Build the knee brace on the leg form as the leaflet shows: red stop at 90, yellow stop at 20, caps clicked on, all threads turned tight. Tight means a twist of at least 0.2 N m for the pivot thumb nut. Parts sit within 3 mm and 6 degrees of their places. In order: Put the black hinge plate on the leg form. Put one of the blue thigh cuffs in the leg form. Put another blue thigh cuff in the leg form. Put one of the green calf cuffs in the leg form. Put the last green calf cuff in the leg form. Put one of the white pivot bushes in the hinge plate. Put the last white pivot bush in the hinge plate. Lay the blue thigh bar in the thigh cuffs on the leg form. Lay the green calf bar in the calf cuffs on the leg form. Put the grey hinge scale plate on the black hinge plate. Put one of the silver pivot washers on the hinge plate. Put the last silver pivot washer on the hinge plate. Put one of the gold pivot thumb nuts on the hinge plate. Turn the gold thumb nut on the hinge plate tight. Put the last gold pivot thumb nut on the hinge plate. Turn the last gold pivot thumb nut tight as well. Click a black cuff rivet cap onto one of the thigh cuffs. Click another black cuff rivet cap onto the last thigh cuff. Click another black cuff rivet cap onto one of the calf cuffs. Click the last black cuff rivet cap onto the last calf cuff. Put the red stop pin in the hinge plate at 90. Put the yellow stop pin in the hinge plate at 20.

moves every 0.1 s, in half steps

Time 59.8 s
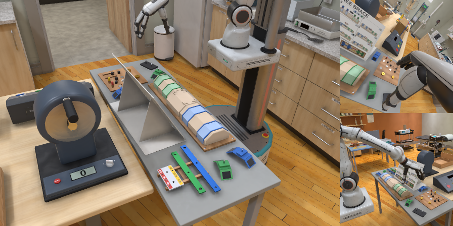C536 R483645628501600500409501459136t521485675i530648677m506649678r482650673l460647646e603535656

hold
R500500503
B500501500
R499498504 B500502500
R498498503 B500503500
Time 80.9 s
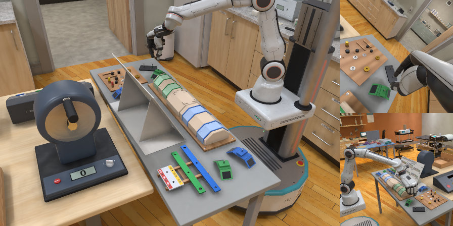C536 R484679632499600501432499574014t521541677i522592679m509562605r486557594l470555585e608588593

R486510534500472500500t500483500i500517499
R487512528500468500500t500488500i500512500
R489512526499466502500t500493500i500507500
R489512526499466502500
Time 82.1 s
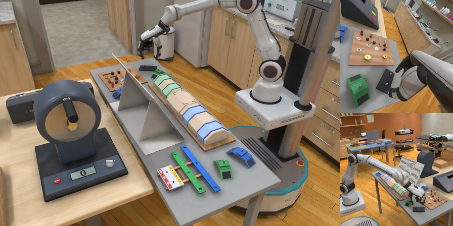C536 R475689649501600500401501512042t521523677i521610678m509562605r486557594l470555585e597595608

R496514509
R500510503
R503502500
hold
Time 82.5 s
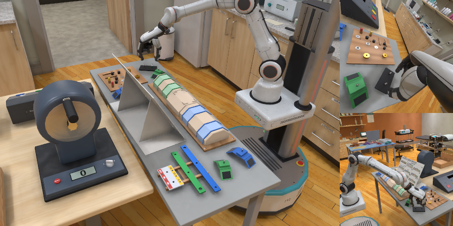C536 R474692650501600499401501510042t521523677i521610678m509562605r486557594l470555585e596596609

R501498498
hold
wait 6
R497508490
R492520484
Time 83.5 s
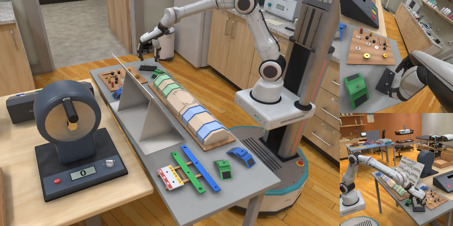C536 R473694649501600499401501511042t521523677i521610678m509562605r486557594l470555585e595596609

R492528484
R497526488499500502500
R500522493
R501518496
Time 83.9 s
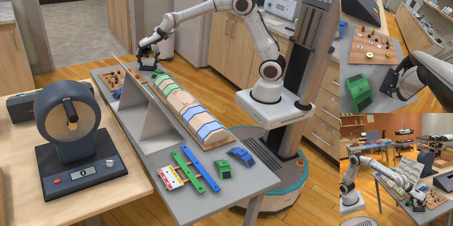C536 R472700647500600499401500511042t521523677i521610678m509562605r486557594l470555585e593597609

R501512498
R503508500
hold
hold
R500498500
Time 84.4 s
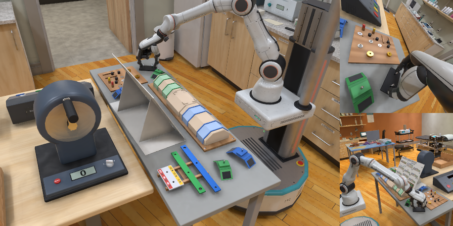C536 R472701647500600499401500511042t521523677i521610678m509562605r486557594l470555585e593598609

Rt500508500i500495500
hold
Rt500507500i500494500
Rt501500500i500494500
Rt501503499i500497499
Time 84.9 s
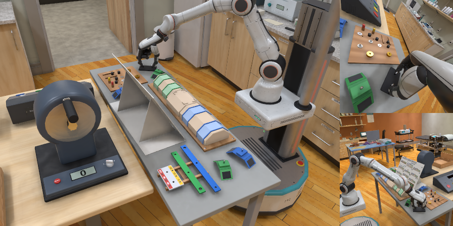C536 R472701647500600499401500511033t521529677i522606678m509562605r486557594l470555585e592598609

Rt500507499i500494499m500500497r500500497l501501497
Rt500510499i500494499m500500495r500500496l501501496
Rt500509499r500500496
R503494500i501492499m500500495r500500496l501501496
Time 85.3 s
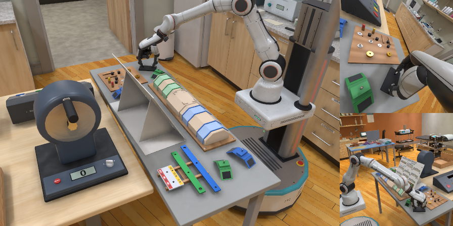C536 R472701647500600499401500511031t521531677i521605678m509562601r486557590l470556581e592598609

R501488498m500500496r500501496
R501482498m500500496r500501496l501501497
R501478498m500500496r500501496l500501497
R503480500m500500496r500501496l500501497
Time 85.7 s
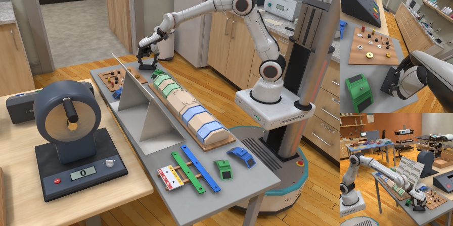C536 R472699647500600499401500511031t521531677i521605678m509562595r486558585l470557577e593597609

Rm500500496r500501496l500501497
Rm500501496r500501497l500501497
hold
Rm500502498r499502498l500501499
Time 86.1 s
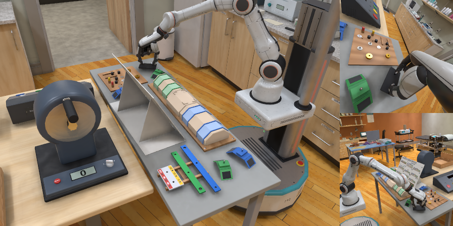C536 R472698647500600499401500511032t521531677i521605678m509563589r486560580l469559573e594597608

hold
hold
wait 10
R502474497
R503454490
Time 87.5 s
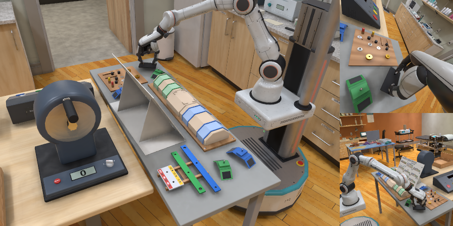C536 R472694647500600499401500511032t521531677i521605678m509564589r485560580l469560572e594597608

R506442467500508500500
R514448443498516499500
R517452418500522500500
R520460404500526500500
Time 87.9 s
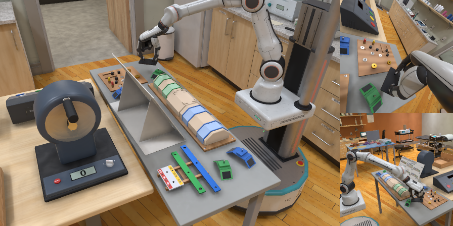C536 R475684633499600498403500524032t521531677i521605678m509564589r485560580l469560572e601591601

R524466394501526498500
R529472398500526497500
R535478397500526497500
R541484399500526497500
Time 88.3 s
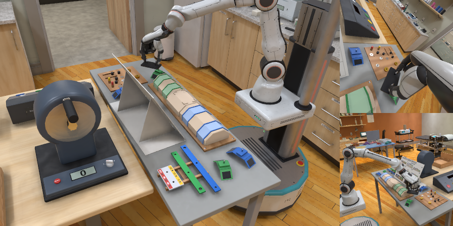C536 R481678611499600499410500543032t521531677i521605678m509564589r485560580l469560572e611586592

R547488401498526499500
R553494402498526499500
R559498404500526497500
R560500405500526497500
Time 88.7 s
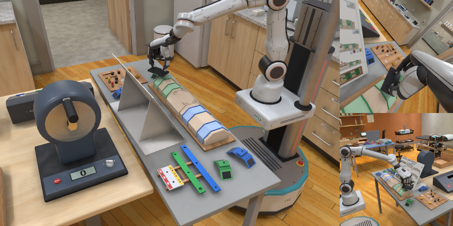C536 R492677591498600499421499561032t521531677i521605678m509564589r485560580l469560572e621584587

R561500408498526496500
R562500407498526496500
R560502410498526496500
R559502412499526494500
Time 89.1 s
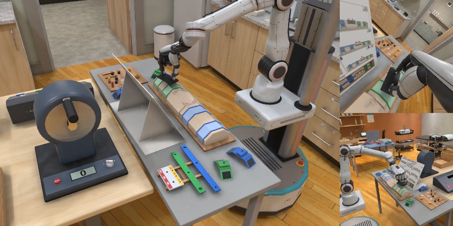C536 R505677571497600499435499576032t521531677i521605678m509564589r485560580l469560572e626583584

R555502416499524494500
R552500421498522496500
R546502432498518496500
R541504439498516496500
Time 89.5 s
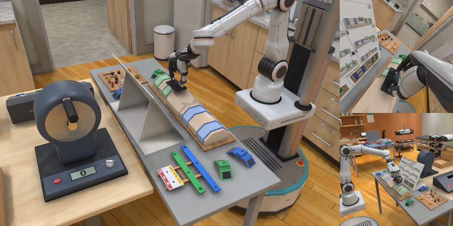C536 R515677555497600499448499585032t521531677i521605678m509564589r485560580l469560572e625584581

R537504445498516496500
R532504452498514496500
R528506458498510496500
R524508466
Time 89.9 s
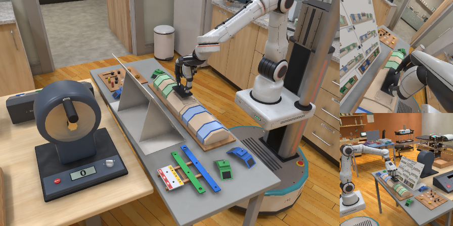C536 R521678546497600499456500590032t521531677i521605678m509564589r485560580l469560572e623584577

R517510476
R512512487
R506512495
R503508500
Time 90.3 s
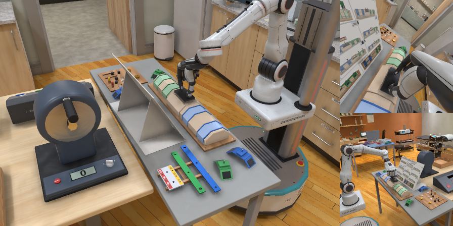C536 R524681542498600499456500590032t521531677i521605678m509564589r485560580l469560572e622585576

hold
hold
hold
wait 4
R499500504
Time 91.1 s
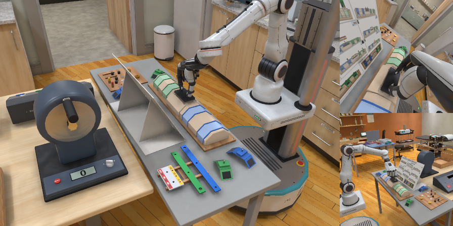C536 R524681542499600498456501590032t521531677i521605678m509564589r485560580l469560572e622585576

hold
hold
hold
R502498504502502501500
R503498507
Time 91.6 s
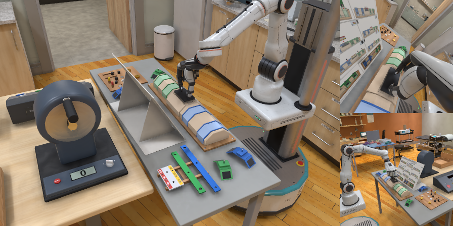C536 R524681543498600498456501590032t521531677i521605678m509564589r485560580l469560572e622585576

R503502507502502501500
R500506503
R502506501
R502504501
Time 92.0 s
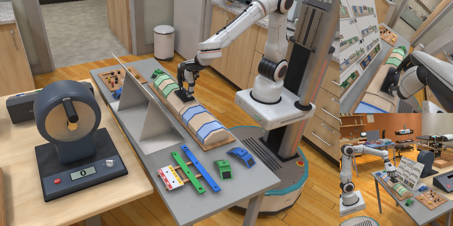C536 R524682543498600500457499590032t521531677i521605678m509564589r485560580l469560572e622585576

R500502503
R500504503
R502506501
R502506501
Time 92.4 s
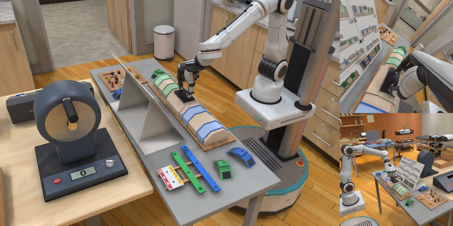C536 R524683543497600500457499590033t521530677i521604678m509564589r485560580l469560572e622585576

hold
hold
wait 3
R502506501
R503506500
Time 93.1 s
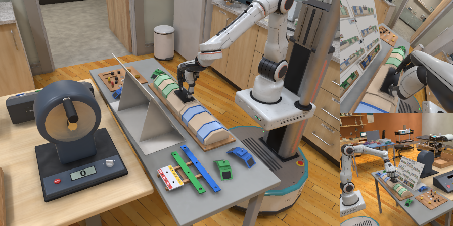C536 R524683543497600501457498590033t521530677i521604678m509564589r485560580l469560572e621585575

R502506497
R503506495
hold
R502502501
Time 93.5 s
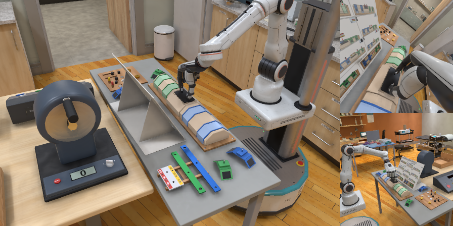C536 R524683543497600500457499590032t521531677i521605678m509564589r485560580l469560572e621585575

R499500504
R498500506
hold
R499500504
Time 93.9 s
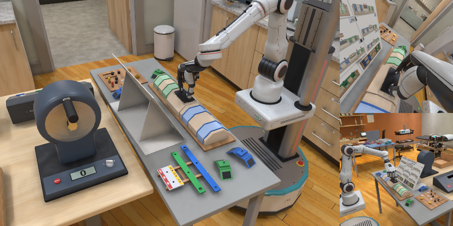C536 R524683543498600500457499590032t521530677i521604678m509564589r485560580l469560572e621585575

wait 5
Rt500504499i501496499
Rt500501500i500501500
Rt500499500
Rt500499500i500502500
Rt500498500i500502500
Rt500497500i500503500
Rt501495500i500504500m500498506r500500504l501497503
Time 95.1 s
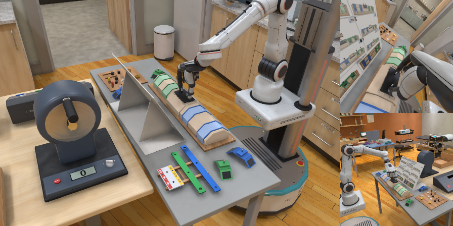C536 R524683543498600500457499590038t521527677i522607678m509564589r485560580l469559573e621585575

Rt501495500i500504500m500497510r500498505l500498504
Rt501496500i500504500m500498511r501496506l501498508
Rt500497500m500500509r500498507l501499505
R502490501m500501506r500499506
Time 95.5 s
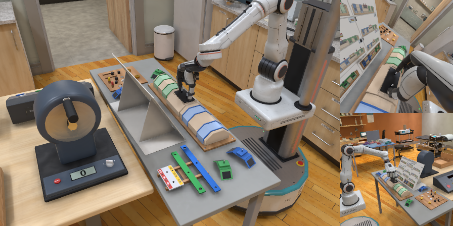C536 R524683543498600500457499590043t522522677i522611678m509561603r486557589l469556580e621585575

R502474501t500499500r500501505l500500502
R502464501t500502500m500500502r500500504l501499504
R500464503t500507500i500495500m500500499r500500501l501499502
R500468503t500502500i500498500m500500501r500500501l501499502
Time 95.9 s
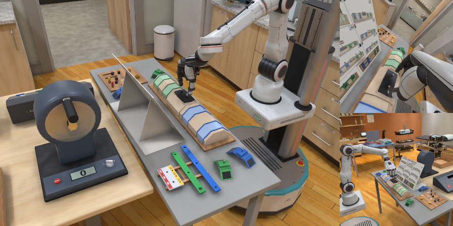C536 R524676543498600499457499590039t522525677i522609678m509562604r486557593l470555583e623584577

R500474503t500503500i500498500m500500501l500500501
R500482500t500498500m500500501
hold
hold
hold
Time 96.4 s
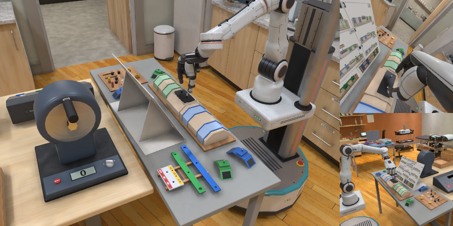C536 R524674543498600500457499590040t521524677i522609678m509562606r486557594l470555584e624584577

hold
Rt500499500i500502500
Rt500491502i499512502
Rt500480502i499523502
Rt500470499i500532498
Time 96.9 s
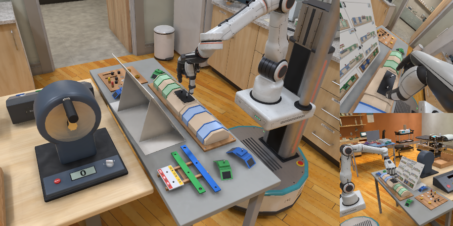C536 R524674543498600500457499590066t521508679i520629680m509562606r486557594l470555584e624584577

Rt501477498i501521497
Rt501486498i501511498
Rt500490498i501505499
Ri500504499
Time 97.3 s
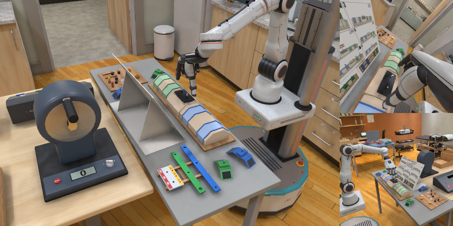C536 R524674543498600500457499590097t522486676i522647677m509562606r486557594l470555584e624584577

hold
R497490505t500510501i500495501
R487474508t500512502i500489502
R470466515499494502500t500512501i500489501
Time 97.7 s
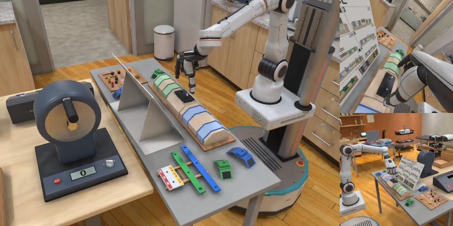C536 R522670544498600499456499590084t522495677i522639678m509562606r486557594l470555584e623584577

R446474523500484500500t500511500i500489500
R432486530500474500500t500510500i500489500
R428492532500468500500t500510500i500488500
R428494532499464502500t500511500i500488500
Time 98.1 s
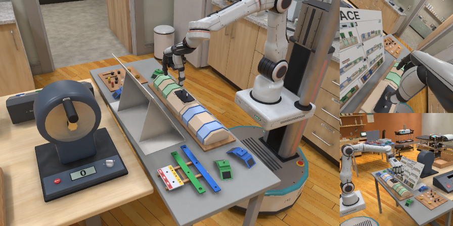C536 R507667550499600499439500579063t522508677i522623678m509562606r486557594l470555584e621585578

R425498532500462503500t500510500i500488500
R426500531499464504500t500509500i500488494
R426500531499464504500t500508497i500488486
R428502532499464504500t500509491i502488480
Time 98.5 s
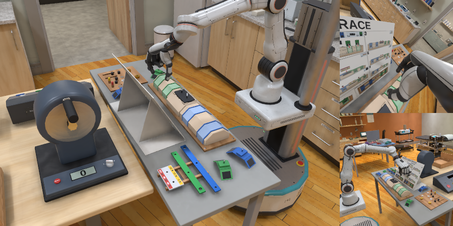C536 R493668556500600499422501562044t522520676i522607671m509562606r486557594l470555584e616586579

R428506532499464504500t501510483i502490486
R428508532499464504500i501490494
R428508532499464504500t500503490i501491499
R428510532499464504500t501507493
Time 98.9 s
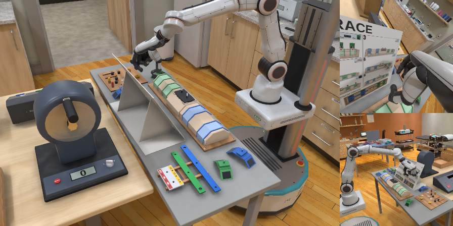C536 R477670563501600499407501538026t523530659i524594657m509562606r486557594l470555584e608588580

R428514532499464504500t502511496i501494500
R428516532499464504500t501510498i500495500
R429516533499464504500t500507500i500496500
R433520531498466503500t500507500
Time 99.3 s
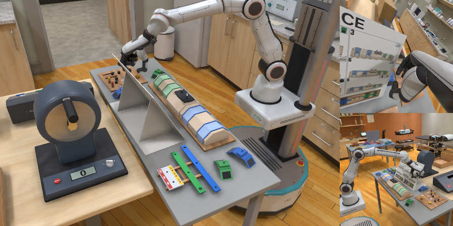C536 R459674570502600500400502507011t524542655i525588657m509562605r486557594l470555584e595593583

R436526528498466503500t500499499i500497499m500500499r500500499
R441534527499468504500t500498499i500499499m500501500r500500501
R453538521499472504500t500503500
R468538514498476503500t500503499i500498499m500501500r500500499
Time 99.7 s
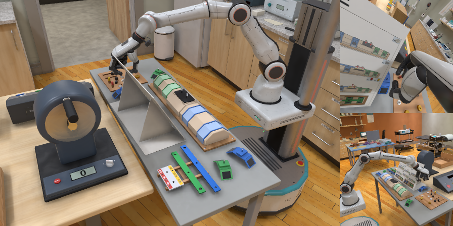C536 R447682575501600500401501484009t524544655i525587656m509562605r486557594l470555584e582602587

R481540509499480502500t500503500i500500501m500500501r499500500
R492536504499488502500i500499500m500499500
R497530500t501503499i501497498m500500497r500500497l501501498
R500522500t500501501i500500499m499500500r501500500l501500500
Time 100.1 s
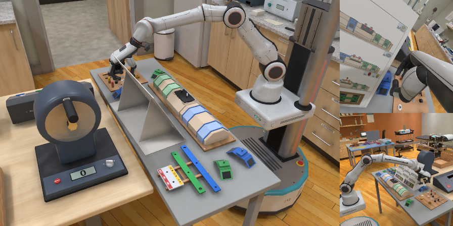C536 R445689576501600500403501476006t524546654i525585656m509562604r485557593l470556584e577606589

R503514500499500502500t500500501i500501501m500500501r500500501
R503504500m500500502
hold
hold
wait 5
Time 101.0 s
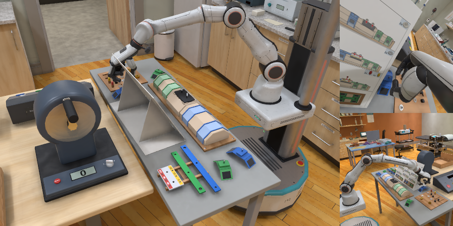C536 R445691576501600499403501476006t524546655i525586657m509562605r486557594l470555584e577606589

hold
hold
R503498500
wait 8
R500508490
R501520481500498500500
R501528481
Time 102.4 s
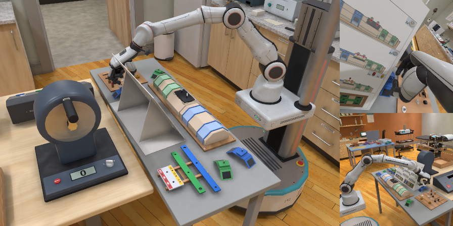C536 R445694573501600499403501476006t524546655i525586657m509562605r486557594l470555584e577606588

R501526488
R501520496
R501516498500500500500
R501512498
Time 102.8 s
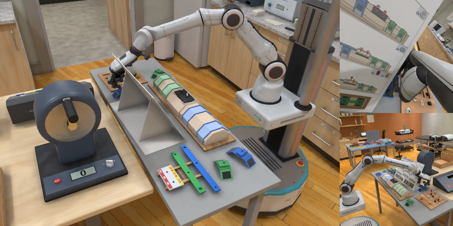C536 R445699572501600499403501476006t524546655i525586657m509562605r486557594l470555584e575608587

R501508498
hold
hold
Rt500504500i500497500
Rt500506500i500495500
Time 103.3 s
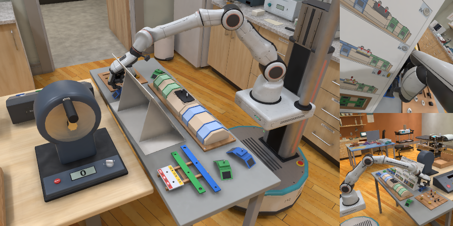C536 R445700572501600499403501476005t524547655i525586657m509562605r486557594l470555584e575608587

Ri500494500
Rt500504500i501494500
Rt500503500i501494500
Rt500503499i501494499
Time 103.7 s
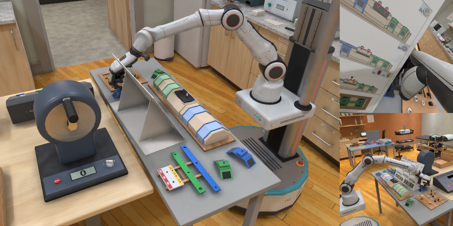C536 R445699572501600499403501476000t524553655i526579657m509562605r486557594l470555584e575608587

Rt500500499i500499499
Rt500502498i500497498m500500499r500500499l500500499
Rt501505497i501495497m500500495r500500496l500500496
Rt501507496i501493496l501500496
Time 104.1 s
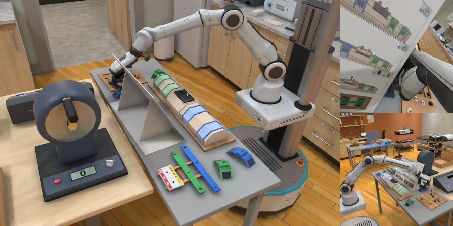C536 R445700572501600499403501476000t524554654i526577657m509562603r486557592l470555583e575608587

Rt501507497m500500495r500500496l501501496
R502492501m500500496r500500496l501501496
R502486501m500500496r500501496
R503478500i501494497m500500496r500501496l501501497
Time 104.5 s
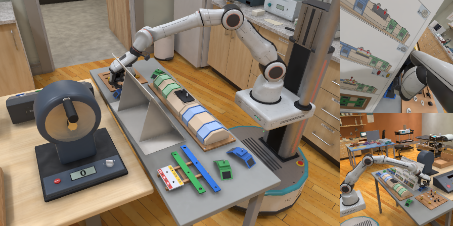C536 R445698572501600499403501476000t524554654i526576656m509562597r486557587l470557578e575608587

R503478500m500500496r500501496l500501497
R503484500m500500496r500501496l500501497
Rm500500496r500501496l500501497
hold
